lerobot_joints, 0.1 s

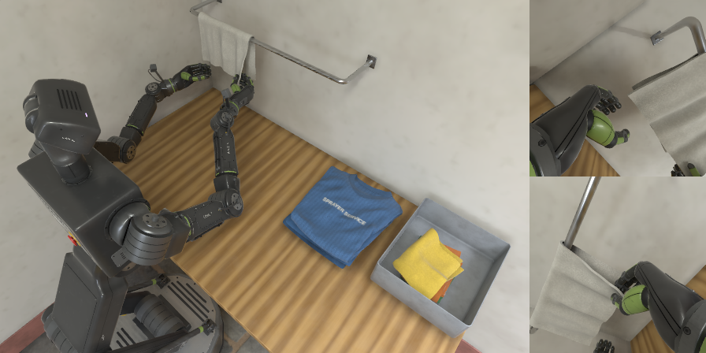R joints 54 -4 -46 71 -23 -33 151, 693 123 1143, 53 84 12, 85 -53 -7, 0, tips 16 42 122, 20 58 124, 3 58 125, -13 54 122, -28 55 110. L joints 39 16 19 62 86 -44 18, 704 329 1064, 53 -83 15, -84 -54 0, 44, tips 15 -17 124, 21 -76 125, 4 -76 125, -12 -78 121, -28 -79 109. Torso joints 437. Base. Camera -101 -703 1924, 48 43 -76, 66 -75 0
{"right_j1.pos": 54.0, "right_j2.pos": -3.8, "right_j3.pos": -45.6, "right_j4.pos": 70.9, "right_j5.pos": -23.4, "right_j6.pos": -32.8, "right_j7.pos": 150.7, "right_grip.pos": 0, "right_thumb_x.pos": 15.5, "right_thumb_y.pos": 42.3, "right_thumb_z.pos": 121.9, "right_index_x.pos": 20.4, "right_index_y.pos": 57.5, "right_index_z.pos": 124.5, "right_middle_x.pos": 3.5, "right_middle_y.pos": 57.8, "right_middle_z.pos": 124.5, "right_ring_x.pos": -12.5, "right_ring_y.pos": 53.7, "right_ring_z.pos": 121.7, "right_little_x.pos": -27.6, "right_little_y.pos": 55.5, "right_little_z.pos": 109.6, "left_j1.pos": 39.3, "left_j2.pos": 16.0, "left_j3.pos": 18.5, "left_j4.pos": 61.9, "left_j5.pos": 85.7, "left_j6.pos": -44.0, "left_j7.pos": 17.9, "left_grip.pos": 46, "left_thumb_x.pos": 15.1, "left_thumb_y.pos": -17.0, "left_thumb_z.pos": 123.9, "left_index_x.pos": 21.1, "left_index_y.pos": -76.3, "left_index_z.pos": 125.2, "left_middle_x.pos": 4.0, "left_middle_y.pos": -76.4, "left_middle_z.pos": 125.2, "left_ring_x.pos": -12.0, "left_ring_y.pos": -77.5, "left_ring_z.pos": 121.4, "left_little_x.pos": -27.8, "left_little_y.pos": -79.3, "left_little_z.pos": 109.1, "t1.pos": 436.9, "forward.pos": 0.0, "left.pos": 0.0, "turn_left.pos": 0.0}

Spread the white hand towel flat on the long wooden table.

{"right_j1.pos": 54.2, "right_j2.pos": -1.9, "right_j3.pos": -47.6, "right_j4.pos": 75.7, "right_j5.pos": -18.6, "right_j6.pos": -38.0, "right_j7.pos": 149.6, "right_grip.pos": 0, "right_thumb_x.pos": 16.9, "right_thumb_y.pos": 54.0, "right_thumb_z.pos": 117.1, "right_index_x.pos": 20.8, "right_index_y.pos": 50.0, "right_index_z.pos": 122.0, "right_middle_x.pos": 3.8, "right_middle_y.pos": 53.2, "right_middle_z.pos": 122.6, "right_ring_x.pos": -12.5, "right_ring_y.pos": 54.0, "right_ring_z.pos": 121.7, "right_little_x.pos": -27.5, "right_little_y.pos": 55.3, "right_little_z.pos": 109.6, "left_j1.pos": 39.4, "left_j2.pos": 16.0, "left_j3.pos": 18.5, "left_j4.pos": 62.0, "left_j5.pos": 85.6, "left_j6.pos": -44.0, "left_j7.pos": 18.0, "left_grip.pos": 46, "left_thumb_x.pos": 15.1, "left_thumb_y.pos": -16.7, "left_thumb_z.pos": 124.1, "left_index_x.pos": 21.1, "left_index_y.pos": -76.8, "left_index_z.pos": 125.2, "left_middle_x.pos": 4.0, "left_middle_y.pos": -76.9, "left_middle_z.pos": 125.2, "left_ring_x.pos": -12.5, "left_ring_y.pos": -77.3, "left_ring_z.pos": 121.4, "left_little_x.pos": -27.8, "left_little_y.pos": -79.5, "left_little_z.pos": 109.1, "t1.pos": 436.7, "forward.pos": -0.1, "left.pos": -0.1, "turn_left.pos": 0.0}
